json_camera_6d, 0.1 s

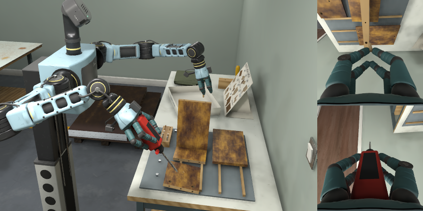R -22 102 1000, 71 69 15, 23 -43 87, 35, tips 18 -26 129, 19 25 130, -19 25 130, -19 -25 130. L 247 -74 1647, 31 88 36, 19 -43 88, 3, tips 18 11 130, 19 -8 130, -19 -7 130, -19 5 131. Base. Camera 1044, 1 -90 -44
{"right": {"position": [-0.022, 0.102, 1.000], "rotation": [-0.664, 0.587, 0.463, 0.228, -0.430, 0.874], "gripper": 0.035, "thumb": [0.018, -0.026, 0.129], "index": [0.019, 0.025, 0.130], "middle": [-0.019, 0.025, 0.130], "ring": [-0.019, -0.025, 0.130]}, "left": {"position": [0.247, -0.074, 1.647], "rotation": [-0.930, 0.205, 0.305, 0.193, -0.432, 0.881], "gripper": 0.003, "thumb": [0.018, 0.011, 0.130], "index": [0.019, -0.008, 0.130], "middle": [-0.019, -0.007, 0.130], "ring": [-0.019, 0.005, 0.131]}, "base": [0.000, 0.000, 0.000]}

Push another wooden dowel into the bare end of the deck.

{"right": {"position": [-0.023, 0.101, 1.000], "rotation": [-0.664, 0.587, 0.463, 0.227, -0.431, 0.873], "gripper": 0.020, "thumb": [0.019, 0.004, 0.116], "index": [0.018, -0.020, 0.100], "middle": [-0.020, -0.020, 0.102], "ring": [-0.020, 0.020, 0.101]}, "left": {"position": [0.256, -0.052, 1.642], "rotation": [-0.925, 0.208, 0.317, 0.203, -0.434, 0.878], "gripper": 0.000, "thumb": [0.018, 0.005, 0.128], "index": [0.019, 0.002, 0.126], "middle": [-0.019, 0.004, 0.125], "ring": [-0.019, -0.006, 0.126]}, "base": [0.000, 0.000, 0.000]}
